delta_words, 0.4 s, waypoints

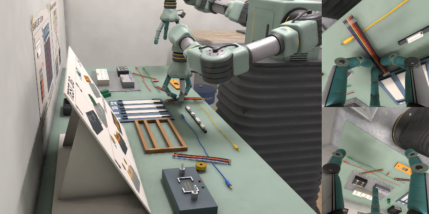R 48 277 1699, 0 100 0, 21 0 -98, 142, tips 0 -82 147, 71 41 147, -71 41 147. L 80 431 1265, 0 100 0, 21 0 -98, 19, tips 0 21 133, 13 -8 131, -12 -9 131. Base. Camera 446, 1 35 94, 100 -3 0

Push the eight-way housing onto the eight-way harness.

R away 1 tipaway 0 L right 9 down 14 near 1 ccw 1 close 15t500496497i499502499m500503499 B500500500
